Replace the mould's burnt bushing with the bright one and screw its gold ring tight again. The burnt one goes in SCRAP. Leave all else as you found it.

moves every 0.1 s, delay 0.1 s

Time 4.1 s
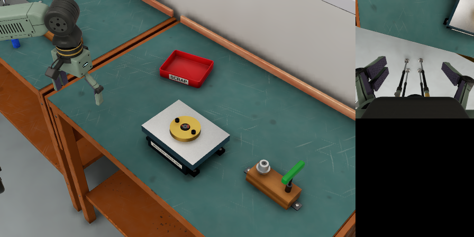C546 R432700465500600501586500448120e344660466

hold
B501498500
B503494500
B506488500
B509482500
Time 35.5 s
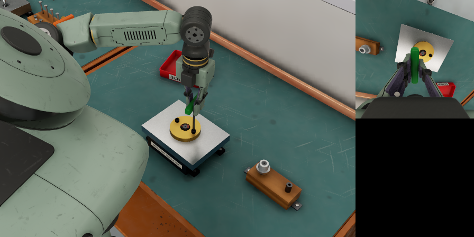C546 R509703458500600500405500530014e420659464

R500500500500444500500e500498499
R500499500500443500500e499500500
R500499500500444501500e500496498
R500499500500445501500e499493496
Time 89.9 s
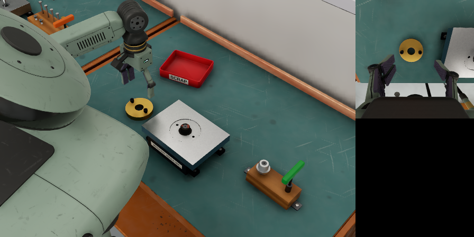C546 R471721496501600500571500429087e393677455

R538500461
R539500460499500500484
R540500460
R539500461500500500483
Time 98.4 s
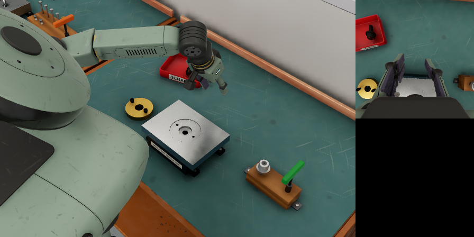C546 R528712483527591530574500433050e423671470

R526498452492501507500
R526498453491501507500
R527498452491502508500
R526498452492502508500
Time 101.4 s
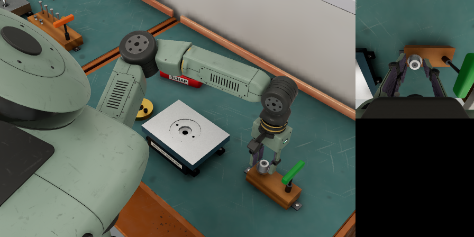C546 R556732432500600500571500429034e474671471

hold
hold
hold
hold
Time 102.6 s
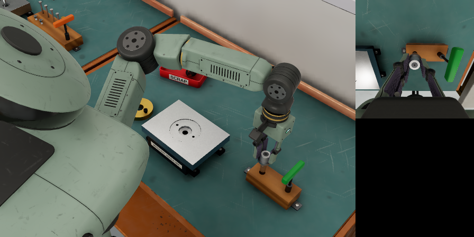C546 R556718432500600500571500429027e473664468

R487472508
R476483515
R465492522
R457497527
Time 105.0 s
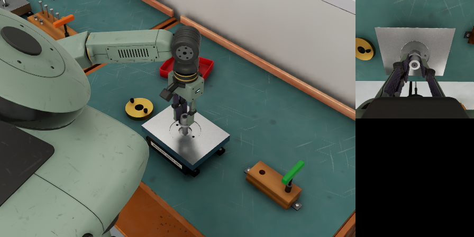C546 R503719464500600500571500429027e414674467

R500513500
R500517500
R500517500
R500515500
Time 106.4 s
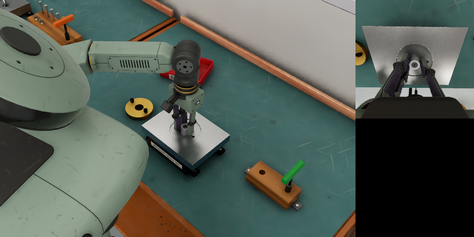C546 R503730464500600500571500429026e414679468

R499500500
R500500500500500500510
hold
hold
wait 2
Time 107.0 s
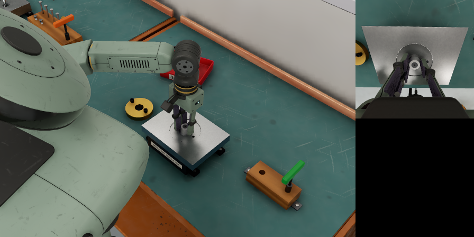C546 R503730464500600500571500429027e414679468

hold
hold
hold
R500498500500500500508
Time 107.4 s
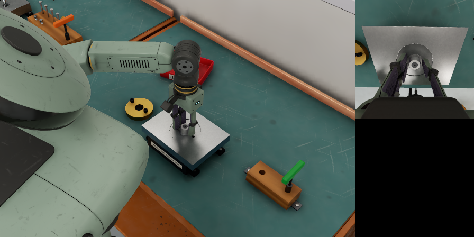C546 R503730464500600500571500429037e414679468

R500491500
R499484501500500500517
R497479503
R493479507500500500519
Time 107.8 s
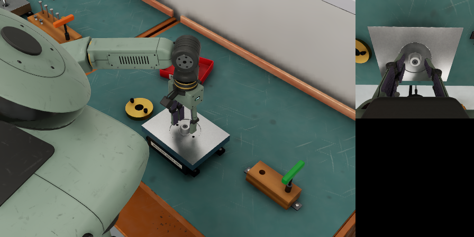C546 R502724464500600500571500429055e413676468

R484485516
R475493525500500500516
R467499533e472505486
R463500538499500500522e469493479
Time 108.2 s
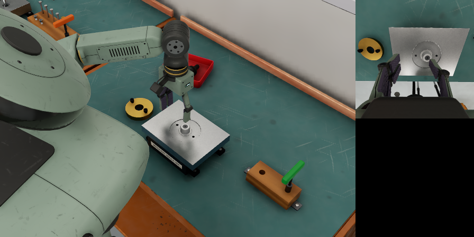C546 R493720474500600500571500429077e405677463

R462500539500500500500e473493480
R463500538501500500519e478502485
R462501538e481507488
R464503536500500500516e485507490
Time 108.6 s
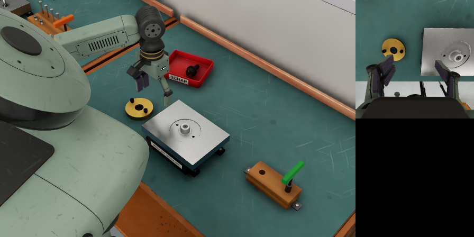C546 R476720491500600500571500429102e395677456

R470511531
R478521523
R487531513
R494535506
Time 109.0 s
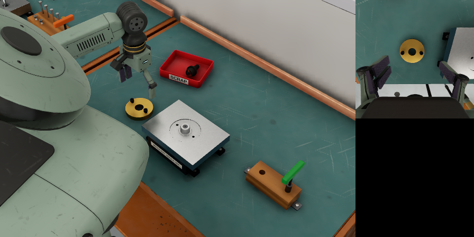C546 R466728501500600499571499429111e390682454

R499529501
R500520500
R501511499
hold
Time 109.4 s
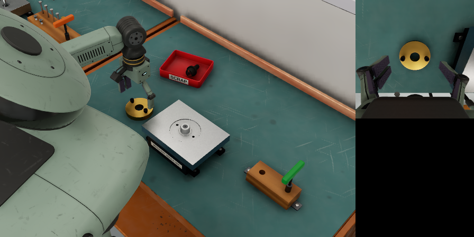C546 R466737501500600500571500429111e389687454

hold
hold
R500506501
R501513501500500500496
R501519501
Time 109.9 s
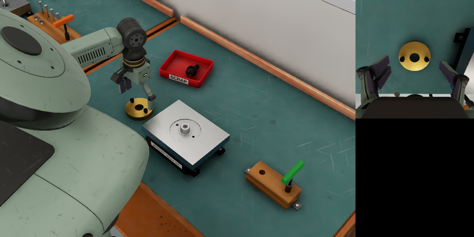C546 R466739501500600500571500429111e389688455

R500520500500500500493
R500517500
R500513500
R500507500
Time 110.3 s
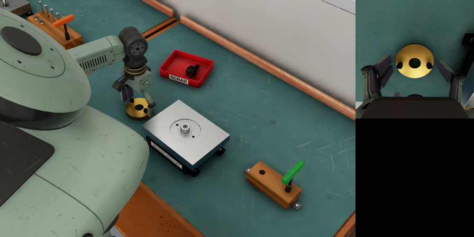C546 R466746502500600500571500429104e389692455

R500503499
hold
R500500500500500500476
hold
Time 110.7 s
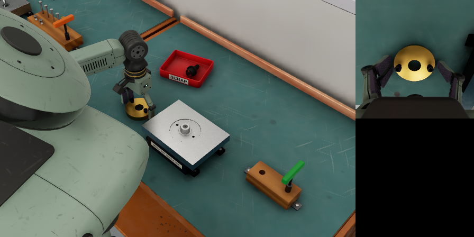C546 R466748501500600500571500429104e389692455

hold
hold
hold
hold
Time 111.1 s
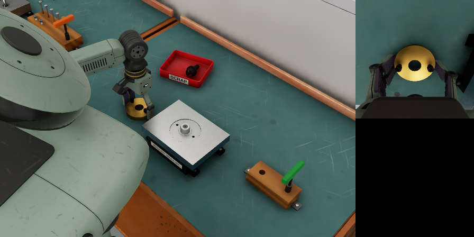C546 R466748501500600500571500429089e389692455

hold
hold
hold
hold
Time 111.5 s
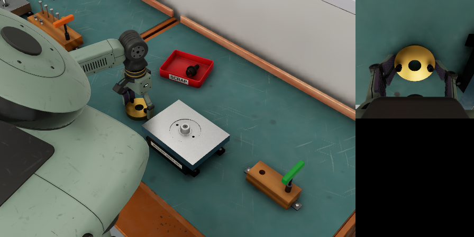C546 R466748501500600500571500429089e389692455

R500491500
R500481500
R500465500
R500454500
R501450499
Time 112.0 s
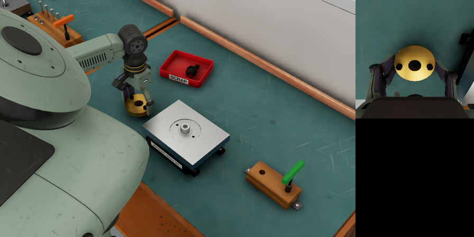C546 R466738501500600500571500429089e390686454

R504452497
R511461490
R519474481
R529487470
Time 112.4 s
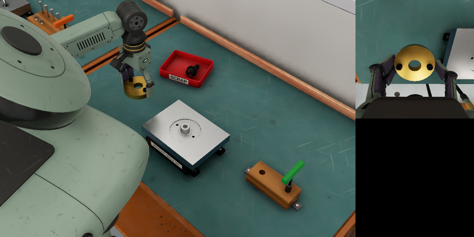C546 R469721498500600500571500429089e393678455

R536494463
R540497460
R539498459500500500500
R540498458
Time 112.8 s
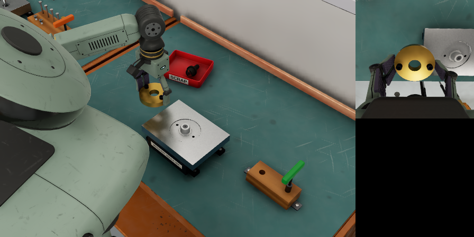C546 R482719485500600500571500429089e398675458

R539498460
R534499466e527488511
R527501472e523491509
R516508483e514498506
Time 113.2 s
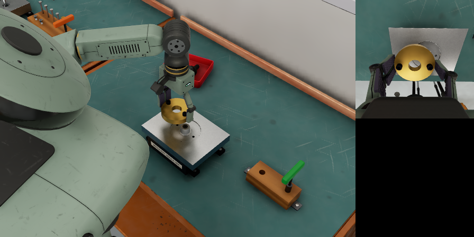C546 R498719468500600500571501429089e409670464

R508514492e506505505
R503515498e502506503
R501511500e501505502
R499508500e499502500
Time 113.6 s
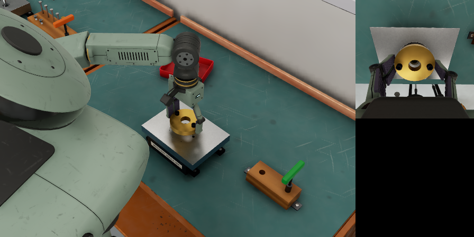C546 R503725464500600500571500429089e413671466

R500507500
R500507500
R500507500
R500504500
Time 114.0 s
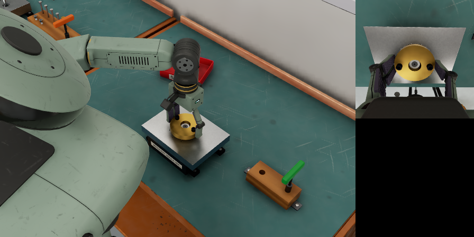C546 R503730464500600500571500429089e413673466

hold
R500499500
R499499500
hold
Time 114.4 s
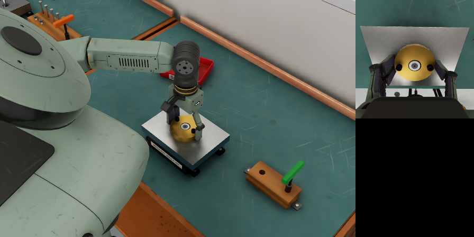C546 R503731464500600500571500429089e412673466

R500499499
R501499499
hold
R501499500
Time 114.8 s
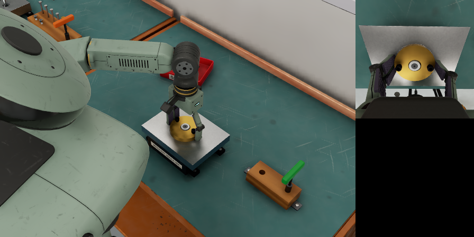C546 R503731464500600500571500429089e413673467

R501499501
R500500501
R500501500
R500502500
hold
R500503500
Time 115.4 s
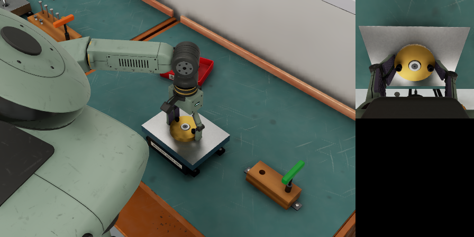C546 R503731464500600500571500429089e413674467

hold
hold
R500502500500500501510
R500500500500500501515
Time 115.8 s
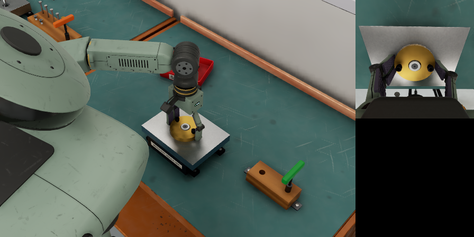C546 R503731464500600500571500429091e413674467

R500499500
hold
hold
R500499500
R500495500
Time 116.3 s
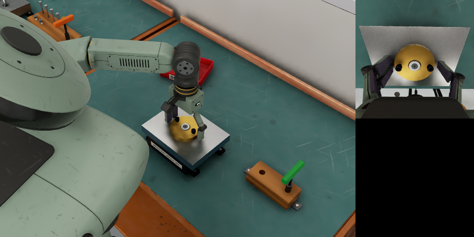C546 R503731464500600500571500429104e413673467

R500489500
R500477500
R502467498500500500497
R509467493
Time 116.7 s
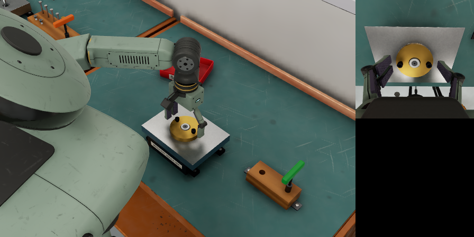C546 R503726464500600500571500429104e413671466

R519474487500501500489
R531483480
R539490473500500500484
R544493468e552496512
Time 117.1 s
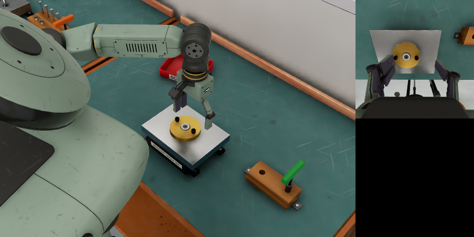C546 R511714459500600500570500429093e422665467

R546493467500500500484e555499511
R546493468e555497506
R546493468500500500486e557502504
R545494468e557503500
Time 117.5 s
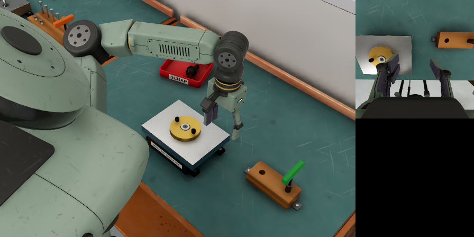C546 R532711443499600500570501429072e451662471

R545494469500500499484
R546493468
R546493468500500499486
R545494469
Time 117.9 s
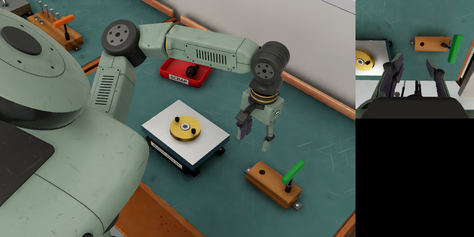C546 R552708430499600500570501429053e474660466

R543495471500500499490e547501482
R534500477e538506485
R526506482
R514512490
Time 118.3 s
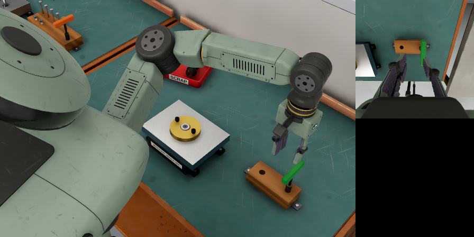C546 R568707418499600500570501429041e491661459

R506514496
R501510500
hold
R500500500
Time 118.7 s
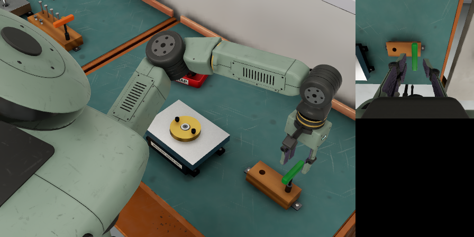C546 R571711417500600500570500429041e493663460

hold
R500501500
R500507500
R500514500500499500495
R500520500
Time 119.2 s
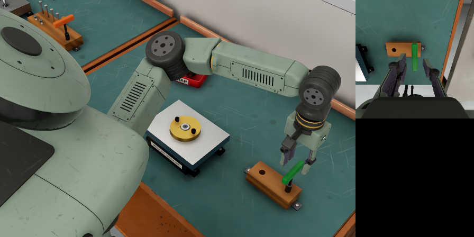C546 R571713416500600500571500429041e493664460

R499523500500499500491
R500520500
R500515500
R500509500
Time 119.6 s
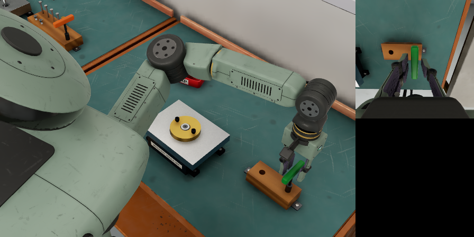C546 R571721416500600500571500430032e493667461

hold
hold
R500500500500500500468
hold
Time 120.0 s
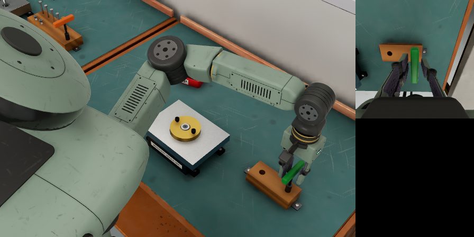C546 R571723416500600500571500430031e493669462

hold
hold
hold
hold
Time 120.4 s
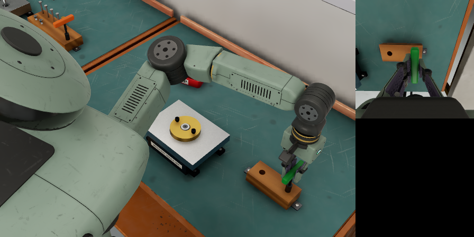C546 R571724416500600500571500430015e493669462

hold
hold
hold
hold
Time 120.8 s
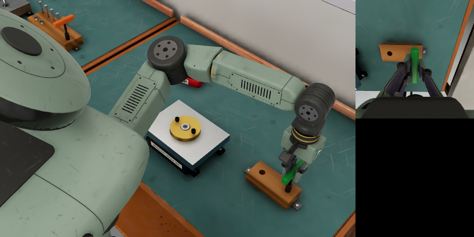C546 R571724416500600500571500430014e493669462

R500490500
R500480500
R500467500
R500460500
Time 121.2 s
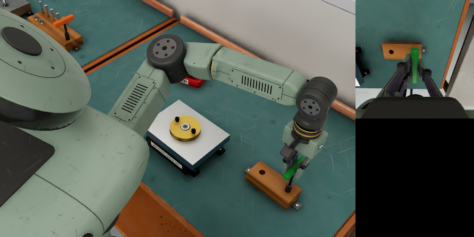C546 R571716417500600500571500430014e493665461

R499456500500498500500
R498458501500495500500
R495470503500489500500
R492481506500481500500e492491500
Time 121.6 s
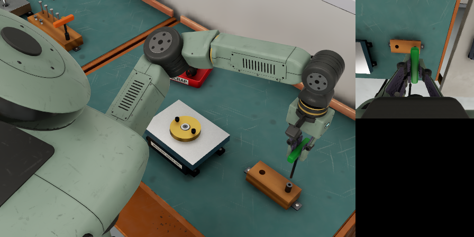C546 R570699417500600500577500436014e491658457

R486490510500469500500e488498506
R482494512500459501500e482497508
R479497514500451501500e479499510
R478499514500448500500e477499510
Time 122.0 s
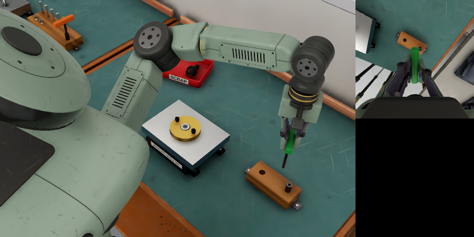C546 R563696422500600500599500487014e484657461

R477500516500445500500e476503512
R477499516500445501500e475499509
R477500516500445501500e476501509
R477500516500444501500e474499507
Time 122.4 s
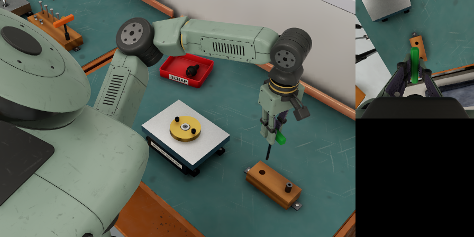C546 R553696428500600500578500562014e473657465

R476500516500444501500e474501507
R477500515500446501500e473498505
R477500515501444501500e473500505
R477499515500445501500e472498503
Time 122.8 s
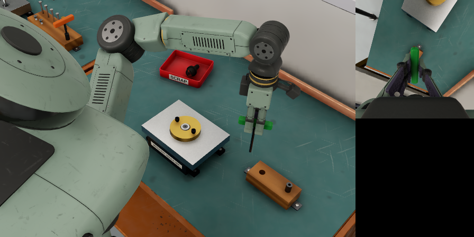C546 R543696435500600500508500600014e461657468

R476500516500444500500e472501503
R477499516500445500500e472499501
R477500516500446501500e474501501
R477500516500445501500e472497498
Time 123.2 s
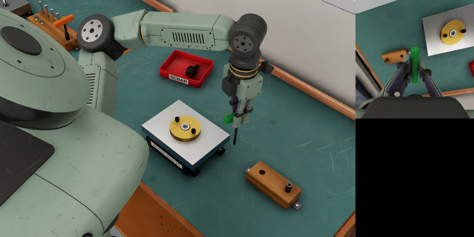C546 R533696442500600500432500573014e449657468

R477500515500445501500e473499498
R477499515500445501500e473498496
R477499515500446501500e474500496
R477500516500446501500e473498494
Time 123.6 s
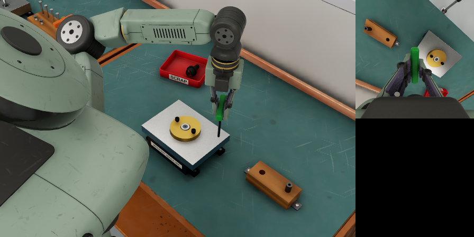C546 R523696448500600500400500502014e437656467

R477500516500445501500e473500495
R477500515500445501500e472494490
R478500514501448501500e474492488
R481500513501454501500e479498492
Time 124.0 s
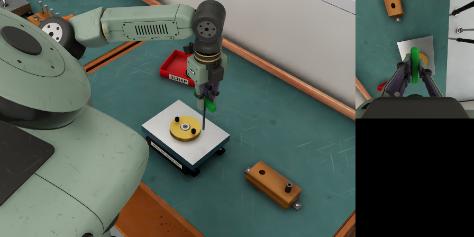C546 R513696455500600500429500430014e425654463

R487504509500468500500e485502496
R493508505500482500500e490501497
R497507502
R499502500500498500500
